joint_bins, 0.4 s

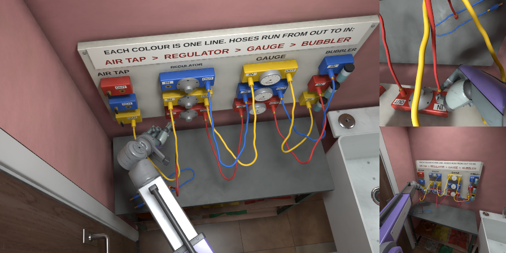R joints -20 90 165 -43 -69 -101, 785 81 236, 68 -73 -11, 2 17 -98, 0, tips 15 38 122, 16 62 122, 7 32 70, -8 29 64, -17 31 56. Torso joints 687. Base. Camera 327 128 1277, 38 -9 -92, -24 -97 0

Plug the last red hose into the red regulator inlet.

128 128 129 128 128 128 0 128 133 125 129 123 126 128 128 128 128 128 128 128 128 128 128 128 128 128
